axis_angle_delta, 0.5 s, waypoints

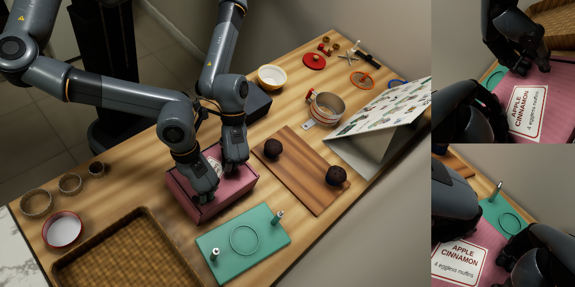R 636 -320 96, -18 6 -98, 98 -9 -18, 26, tips 17 26 124, 25 68 125, 6 69 125, -14 68 121. L 649 -214 72, 0 -1 -100, -82 57 -1, 0, tips 16 -38 106, 24 -47 107, 6 -45 64, -13 -42 57. Base. Camera 819 -636 819, -26 51 -82, 78 62 13

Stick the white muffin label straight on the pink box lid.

right position: 0.0 -0.1 -0.6; rotation: 0.31 0.73 -0.61 0.8; gripper: 2.8; thumb: 0.0 0.0 0.0; index: 0.0 0.1 0.0; middle: 0.0 0.2 0.0; ring: 0.0 0.1 0.0
left position: 0.0 -0.1 0.4; rotation: 0.58 0.82 -0.07 0.2; gripper: 0.4; thumb: 0.1 1.0 0.1; index: 0.1 -1.7 0.1; middle: 0.0 0.1 0.9; ring: 0.0 0.0 0.7
base: 0.0 0.0 0.0
